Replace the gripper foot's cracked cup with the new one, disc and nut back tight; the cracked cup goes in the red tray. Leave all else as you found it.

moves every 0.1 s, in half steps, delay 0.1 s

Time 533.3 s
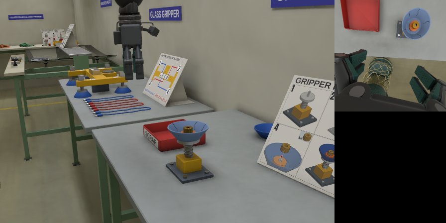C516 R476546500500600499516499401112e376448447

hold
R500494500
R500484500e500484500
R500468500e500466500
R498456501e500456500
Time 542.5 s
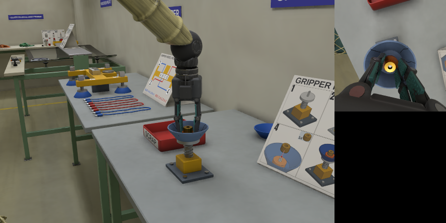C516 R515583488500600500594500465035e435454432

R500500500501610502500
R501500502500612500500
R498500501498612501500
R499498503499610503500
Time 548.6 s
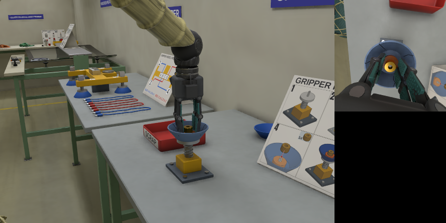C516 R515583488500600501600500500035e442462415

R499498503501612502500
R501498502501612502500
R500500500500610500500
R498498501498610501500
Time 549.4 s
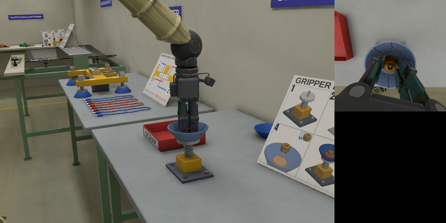C516 R515583488500600500489500401035e430449447

R498500501501610502500
R500500500501606502500e479498565
R500500500501598502500
R499500498500596500500
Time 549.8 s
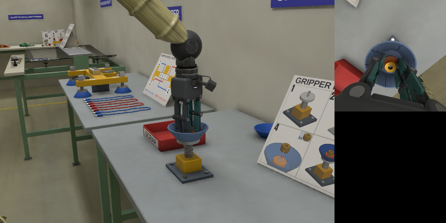C516 R515583489500600501421501439035e425449462

R498500501498602501500e476506578
R499498503499606503500
R501500502501600502500e487508549
R502500499500580500486e495502515
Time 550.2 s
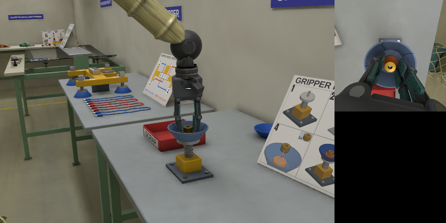C516 R515583489500600500401500511035e421450476

R499500498500508500500
R497498499499432498500
R500498500499394498500e524490417
R500498500500386500500
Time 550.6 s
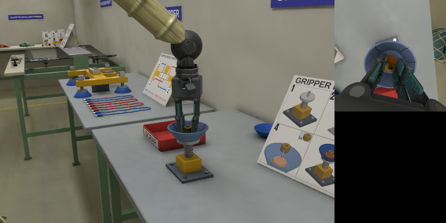C516 R515583489500600500400500501025e424449466

R500498500502386499500
R500498500502388499500
R500498500502388499500e531508409
R500498500500388500500
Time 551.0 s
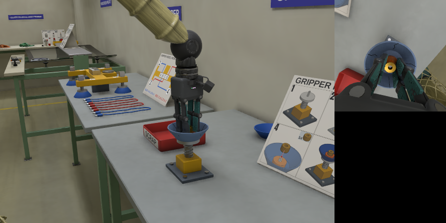C516 R515583489500600499433500426025e430449448

R500498500500388500500e531520409
R500498500502390499500
R500498500502390499500
R500498500502388499500
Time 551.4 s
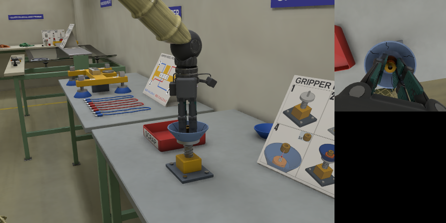C516 R515583489500600499500499400025e434453435

R500498500500388500500e530538419
R500498500500388500500
R499498498501390502500
R499498498500390500500
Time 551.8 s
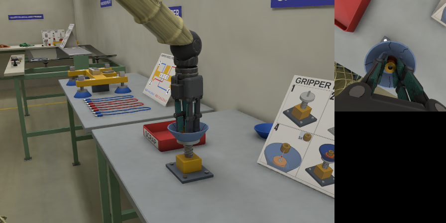C516 R515583489500600500581499442025e442462415

R499498498500388500500e525546439
R499498498500388500500
R499498498500388500500
R499498498500388500500e521548451
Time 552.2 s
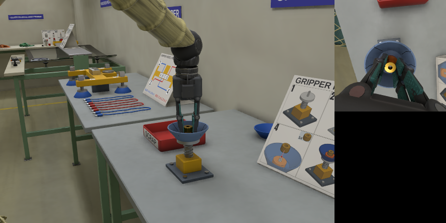C516 R515583489500600500598500521025e447472404

R499498498500388500500
R501498497502390499500
R499498498500392500500e515542466
R501498497499398498500
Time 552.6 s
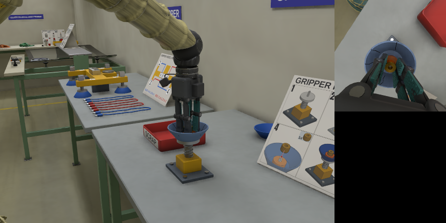C516 R515583489500600500550500586025e451482396

R499498498500432500500
R499498498500474500500
hold
hold
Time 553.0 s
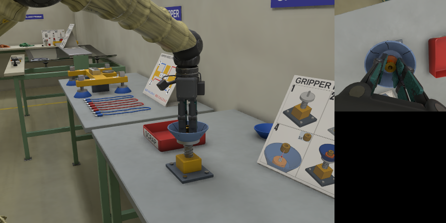C516 R515583489500600500512500599025e452484394

R500500500500500500500
hold
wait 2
R499498498500544500514
R499498498500588500510e488468519
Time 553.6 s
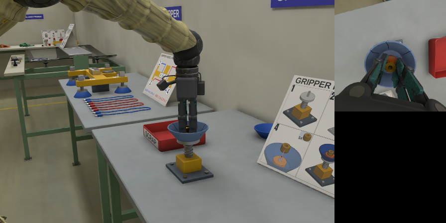C516 R515583489500600500523500597027e451483395

R499498498500608500500
R498500501500610500500
R498500504501610502500e483458535
R498500501501612502500
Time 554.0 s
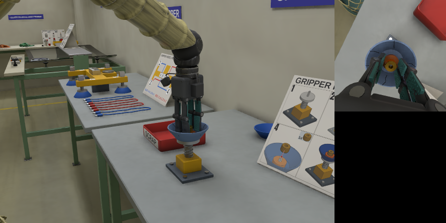C516 R515582489500600500586500550035e448474401

R500498500500612500500e481456543
R498498501500612500500
R499500503501612502500
R501498502501612502500e477458557
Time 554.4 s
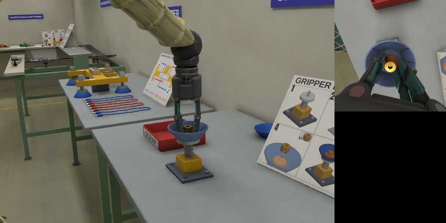C516 R515583489500600501595500469035e443465412

R500498500498612501500
R498500501498612501500e473460566
R499498503500610500500
R498500501501610502500
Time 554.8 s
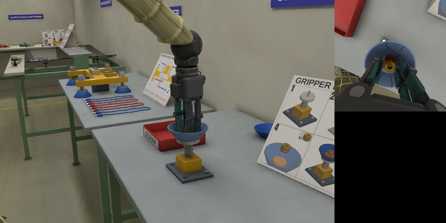C516 R515583489500600500541500409035e438456425

R500498500501612502500
R498500501500612500500e472474576
R499498503500610500500
R500500500500610500500
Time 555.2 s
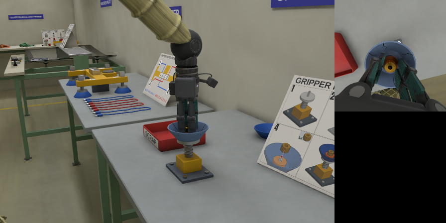C516 R515582489500600500459501409035e432450442

R500500500501612502500
R499500503501612502500e474492584
R501500502498610501500
R500500500498610501500
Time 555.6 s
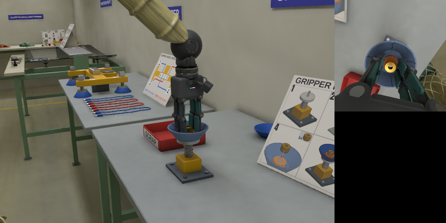C516 R515582489500600500405500469035e425448461

R498500501500612500500e472506580
R498498501500606500486
R499498498500536500500
R500500500500448500500
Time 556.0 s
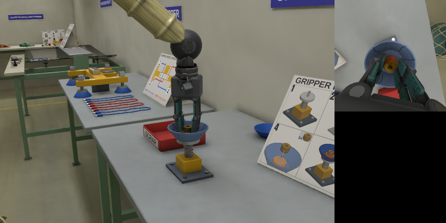C516 R515582489500600500405500531025e421450474

R500500500500398500500
R500500500500386500500
R500500500500386500500e530498407
R500500500502386499500
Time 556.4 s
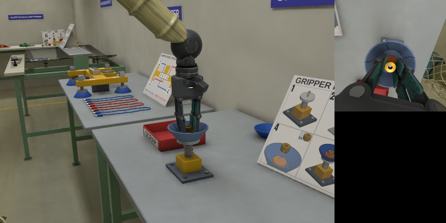C516 R515582489500600499411499454025e426448458

R500500500502388499500
R500500500502388499500
R500500500502388499500e533520408
R500500500500388500500
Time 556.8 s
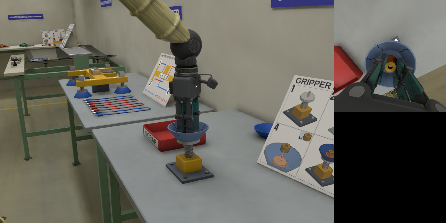C516 R515582489500600500476500403025e432451439

R500498500500390500500
R500498500502390499500e532534415
R500498500502388499500
R502498499500388500500
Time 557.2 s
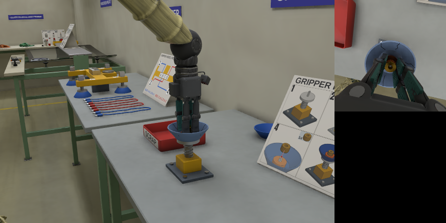C516 R515582489500600500556500417025e439458422

R500498500500388500500e528544431
R500498500502388499500
R500498500502388499500
R500498500500390500500e524546445
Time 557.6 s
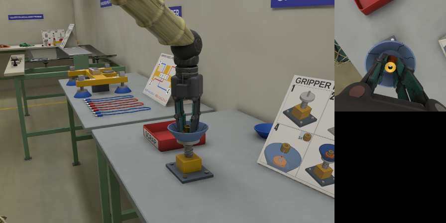C516 R515582489500600500599500486025e444467409

R500498500500390500500
R500498500502388499500
R500498500502388499500e516546456
R499498498501388497500
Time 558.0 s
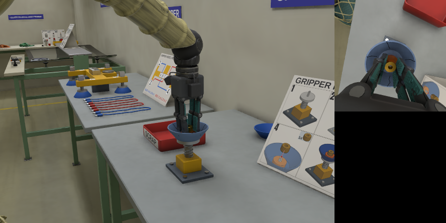C516 R515582489500600500577500564025e449477400

R499498498501390497500e514542464
R499498498500394500500
R499498498500426500500
R499498498500468500500
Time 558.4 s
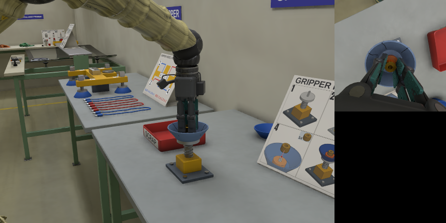C516 R515582489500600500516500599025e451484394

hold
R499498498500500500500
R500500500500500500500
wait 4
R500500500500500500500
hold
hold
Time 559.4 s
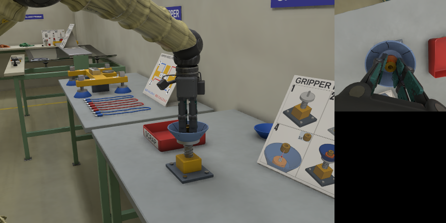C516 R515582489500600500511500599025e452484394

hold
R498500501500546500515e484454532
R498498501500592500510
R498498501500612500500
R498500501501612502500
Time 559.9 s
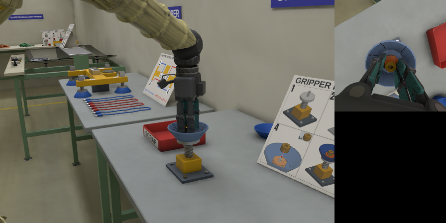C516 R515582489500600500552500586035e448475401

R500500500501612502500
R500500500500612500500e479456549
R499498503498612501500
R498498501498612501500
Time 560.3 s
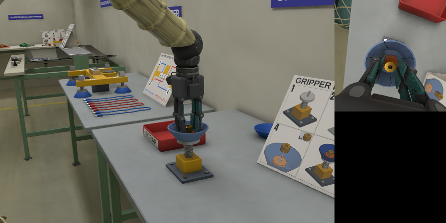C516 R515582489500600500598500519035e443465412

R498498501500612500500
R499498503500612500500e475462561
R499498503501610502500
R500502500501610502500
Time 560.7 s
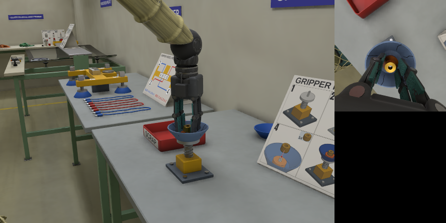C516 R515582489500600500580500439035e438456425

R500500500500612500500
R499498503500612500500
R499498503500612500500
R500500500501610502500e473484578
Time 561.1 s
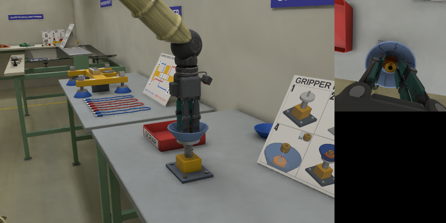C516 R515582489500600500518500402035e433451438

R500500500501610502500
R500500500500610500500e475492577
R498500501498604501500e479496565
R498500501499598503500
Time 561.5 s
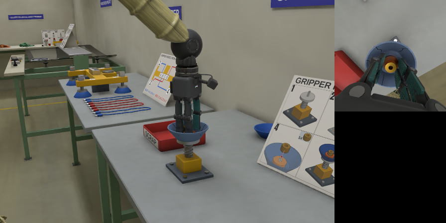C516 R515582489500600501440501420035e427448455

R500500500501598502500
R500500500500604500500
R498498501500604500500e475510577
R499498503500598500500e484510553
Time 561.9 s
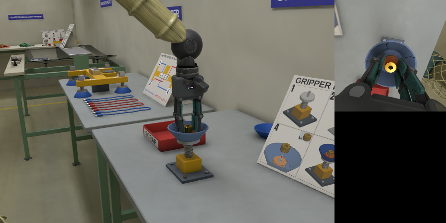C516 R515582489500600500401500484035e422449471

R502500499500576500486e497502511
R501502497500500500500
R499500498500426500500e521490428
R499500498499392498500
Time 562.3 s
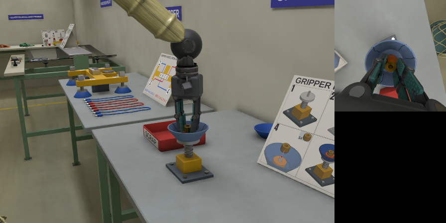C516 R515582489500600500402500519026e422449470

R499500498499386498500
R502500499500386500494e531500409
R502498499500388500500
R502498499502388499500
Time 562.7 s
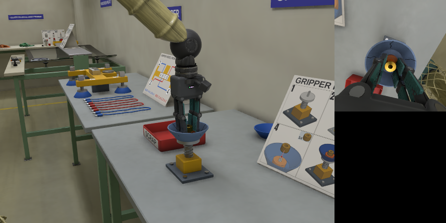C516 R514582489500600499420500440026e428449452

R503498501502388499500e533516408
R503498501502388499500
R501498502502388499500
R501498502502388499500e530530416
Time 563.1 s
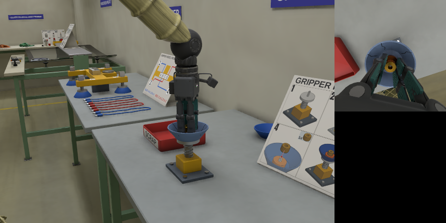C516 R515582489500600500491500400025e434452434

R501498502500388500500
R501498502502386499500
R501498502502386499500e530542423
R501498502502388499500
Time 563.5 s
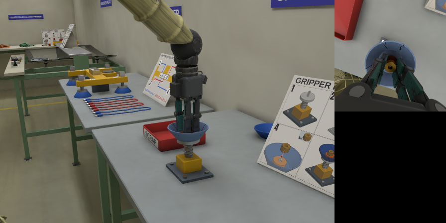C516 R515582489500600500569500427025e441460418

R501498502502388499500
R501498502502388499500e524548440
R501498502502388499500
R500498500502388499500e521548449
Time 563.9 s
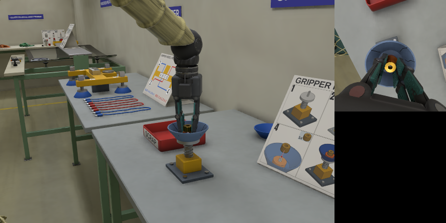C516 R515582489500600500600500502025e446470406

R500498500501388497500
R500498500501388497500e520546459
R500498500500388500500
R500498500500390500500e516544468
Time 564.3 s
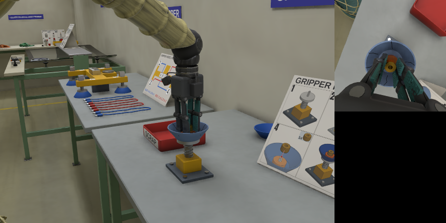C516 R515582489500600500565500576025e450479398

R498498501502400499500
R498498501502438499500
hold
hold
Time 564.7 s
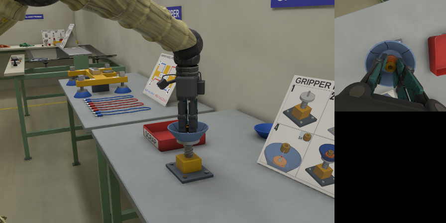C516 R515582489500600500513500599025e452484394

R500498500500500500500
hold
hold
R499498498500544500514e494486506
R498498501500590500510
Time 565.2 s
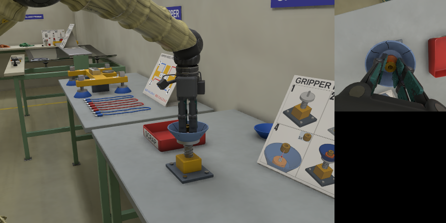C516 R515582489500600500512500599025e452484394

R498498501500610500500e485460527
R499498503500612500500
R498500501500612500500
R500500500501612502500e482458538
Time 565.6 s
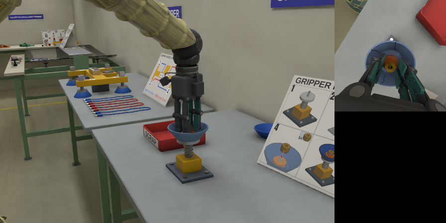C516 R515582489500600500582500557035e448474402

R498498501501612502500
R500498500500612500500e479458544
R498498501500610500500
R499498503500610500500
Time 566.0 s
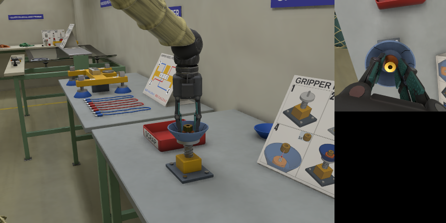C516 R515582489500600500597500477035e443465411

R501500502501612502500
R501500502501612502500e476462562
R500498500500612500500
R498498501498612501500e473466570
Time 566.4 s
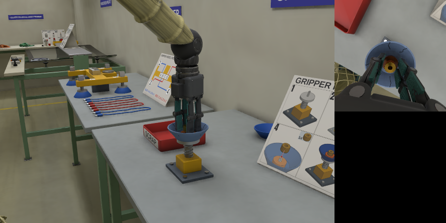C516 R515582489500600501548501412035e437456425

R498498504499610503500
R498500501501610502500
R502500499500612500500
R500500500500612500500
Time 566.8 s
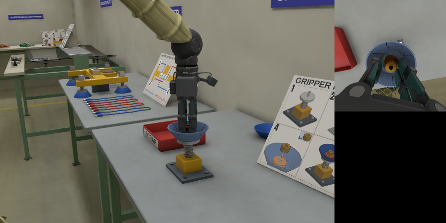C516 R515582489500600500467500406035e431450442

R499500503500610500500e472486580
R498500501500610500500
R500500500501612502500
R500500500501612502500
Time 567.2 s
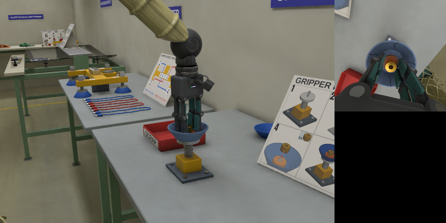C516 R515582489500600500408500461035e425448460

R499500503500610500500e474506584
R498500501498600501486
R500498500500528500500
R500498500500442500500
